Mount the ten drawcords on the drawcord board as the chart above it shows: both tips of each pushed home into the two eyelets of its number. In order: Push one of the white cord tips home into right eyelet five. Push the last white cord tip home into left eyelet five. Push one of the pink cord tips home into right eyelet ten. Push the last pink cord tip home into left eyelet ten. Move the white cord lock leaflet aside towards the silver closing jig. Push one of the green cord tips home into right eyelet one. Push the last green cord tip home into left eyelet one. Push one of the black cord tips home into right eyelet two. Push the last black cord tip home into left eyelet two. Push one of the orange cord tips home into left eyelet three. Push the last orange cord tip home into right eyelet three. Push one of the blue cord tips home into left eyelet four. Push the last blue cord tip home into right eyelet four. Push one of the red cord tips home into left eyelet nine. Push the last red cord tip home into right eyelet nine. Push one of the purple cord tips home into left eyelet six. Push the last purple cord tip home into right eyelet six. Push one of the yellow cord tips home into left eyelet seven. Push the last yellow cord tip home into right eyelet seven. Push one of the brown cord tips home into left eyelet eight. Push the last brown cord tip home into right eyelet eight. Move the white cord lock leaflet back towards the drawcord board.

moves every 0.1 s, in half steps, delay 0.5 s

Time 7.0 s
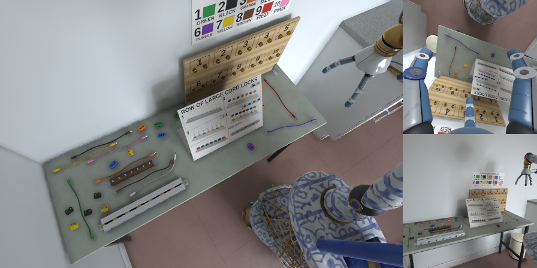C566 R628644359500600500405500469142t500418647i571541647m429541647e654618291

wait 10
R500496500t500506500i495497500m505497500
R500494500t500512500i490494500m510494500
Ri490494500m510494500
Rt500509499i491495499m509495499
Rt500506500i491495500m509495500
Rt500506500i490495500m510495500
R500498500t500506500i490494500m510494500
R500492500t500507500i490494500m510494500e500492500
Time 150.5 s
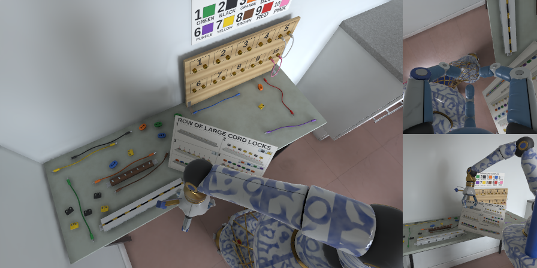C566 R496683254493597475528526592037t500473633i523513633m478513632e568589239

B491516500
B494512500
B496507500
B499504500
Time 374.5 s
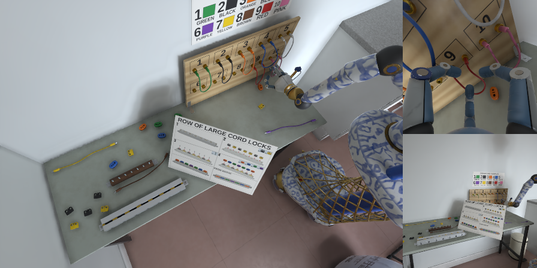C566 R599721433461528588542590491036t500474633i523513633m477513632e660631373

B495528500
B494534500
B493537500
B493538500
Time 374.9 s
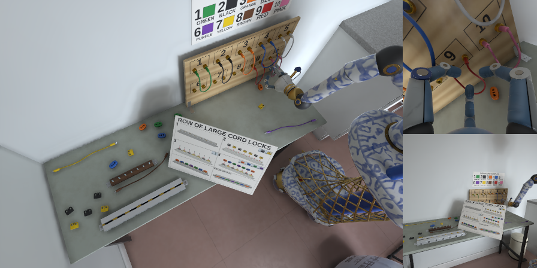C566 R598721433461527588542590491036t500474633i523513633m477513632e658631372

B493536500
R502500502500500502500 B494532500
B496526500
B497518500
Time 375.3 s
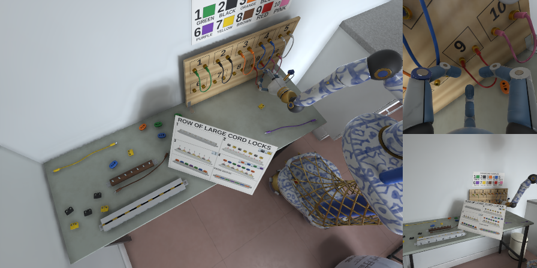C566 R586721427461528588542590491036t500474633i523513633m477513632e646631366

hold
R502498500
hold
hold
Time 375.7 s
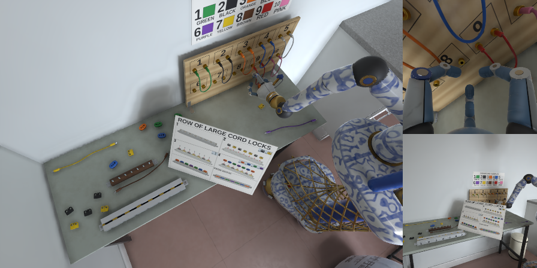C566 R573721420461527588542590491036t500474633i523513633m477513632e634631359

hold
hold
hold
hold
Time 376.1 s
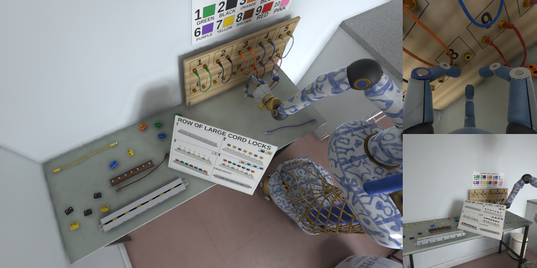C566 R571721419461527588541591491036t500474633i523513633m477513632e632631358

hold
R512502496494502503500t500501500i499499500m501500500
R525504490485506508500t500505500i496497500m504498500
R548508481472514514500
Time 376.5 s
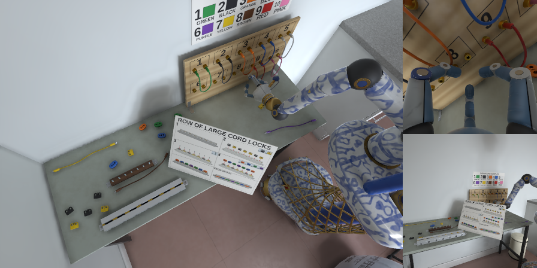C566 R571721419461527588542590491036t500474633i523513633m477513632e632631358

R567512474459522522500t500501500i498499500m502499500
R586516467449530526500t500502498i495497497m505497497
R598520463444538529500t500501500i499499500m502499500
R603522461444544529500t500502499i495497498m505498498
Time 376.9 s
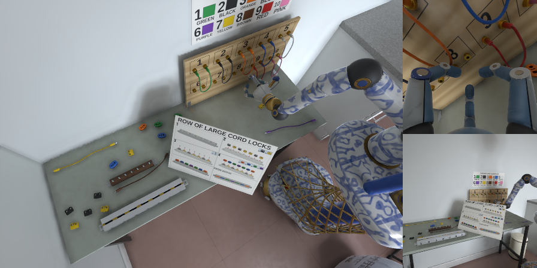C566 R572721418461529588540591488035t500475633i522513633m477513632e633629359

R603522459445550524500t500507496i489494494m510494494
R603522459447554522500t500501500i498499500m501499500
R603522459450558519500t500499501i503502502m497502502
R605524460454562515500t500496503i507504504
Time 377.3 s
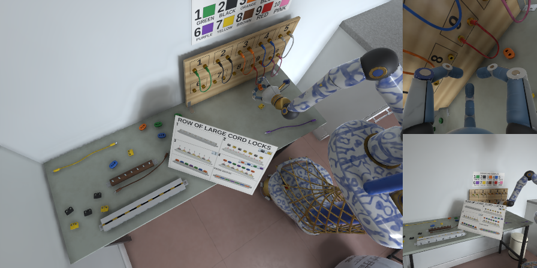C566 R588725412470549582520587455026t500478632i518510632m482510631e643618363

R603524461455566511500
R603524461460568506500m498501501
R605524460464570503500e544490526
R605524460467572499500e541498530
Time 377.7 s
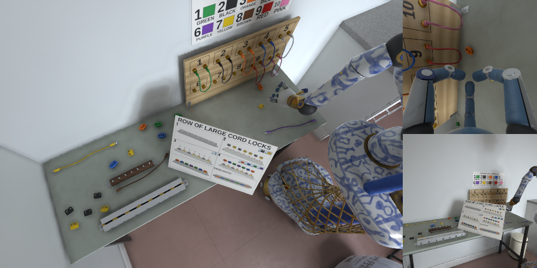C566 R610730403486574566483564425014t500482630i512507629m488507629e655609367

R601526461471572494500e537506531
R591524462476566489500e529512530
R580520468482556488500e523514531
R557514477488542490500
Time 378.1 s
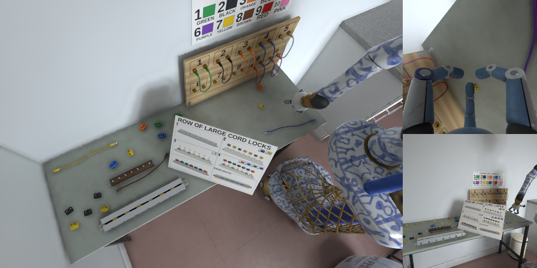C566 R632735394506589544443539428025t500479633i517510632m483510632e664605370

R536510485493526493500
R517504493495512497500
R506500497498504498500
hold
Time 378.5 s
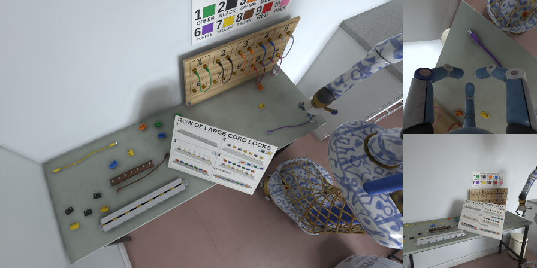C566 R652740385525595520415532457025t500479633i518510632m482510632e671606376

hold
hold
hold
R506516501504502489500
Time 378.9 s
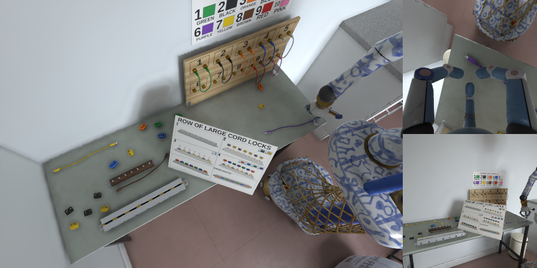C566 R659741382532594511411533470025t500479633i518510632m482510632e672607378

R512534502507502479500
R516550502508502473500
R518556501510502470500
R514548502507502479500
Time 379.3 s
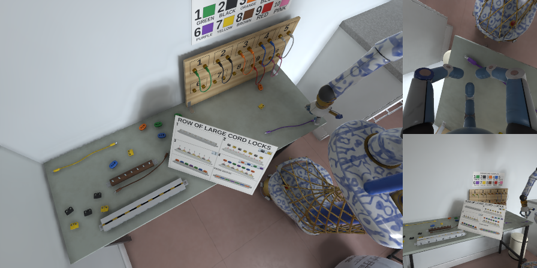C566 R659741382532594511411534470025t500479633i518510632m482510632e672607378

R508534503
R506520501502500498500
R504514499
hold
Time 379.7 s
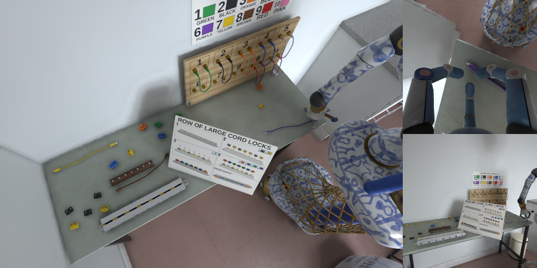C566 R663751383549586515418551474025t500479633i518510632m482510632e659620382

hold
R502504502
Ri500502501m500502501
Rt500504500i498501501m502500501
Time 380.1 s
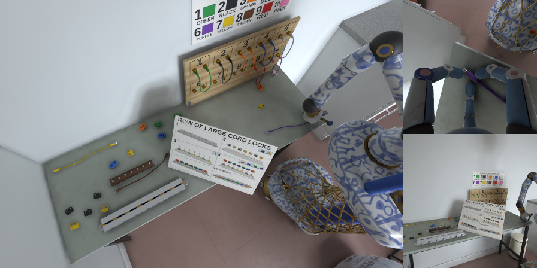C566 R665756383553583516420555475025t500479633i518509632m482509632e655626383

Rt500506500i496499501m504499501
hold
Rt500504500i496499500m505499500
Rt500504500i495499500m505498500
Rt500504500i495499500
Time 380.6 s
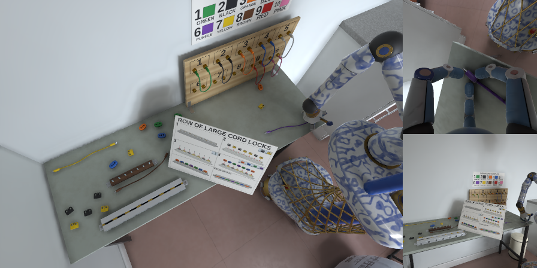C566 R665756383552584516420555475024t500480633i518509632m482509632e655625383

Rt500504500m505498500
R500504500t500499500i499501500m505498500
Rt500500499m501500500
Rt500502498i495499497m503499497
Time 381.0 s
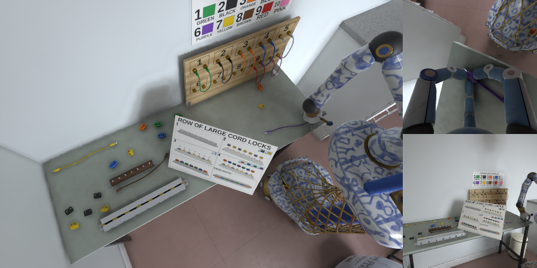C566 R665756383552584516420555475014t500486633i514506632m487507632e655626383

Rt500504498i494499497m504499496
Rt500504498i493499496m505498496
Ri493498496m506498496
Rt500503499i492498495m507498495
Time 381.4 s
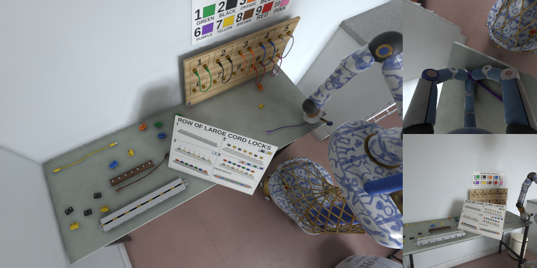C566 R665756383553584516420555475010t500487632i513505633m490505633e655626383

Ri491497495m508497494
Rt500503500m509497494
hold
R502496502
R500488502500500502500
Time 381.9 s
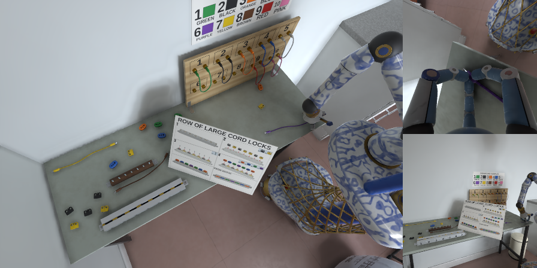C566 R665756383553584516420555475008t500489630i512505632m489505632e655626383

R498472498497500510500t500501500i490497493m510497493
R493460497495500519500
R493460497493500521500
R492470499495500521500i490498493
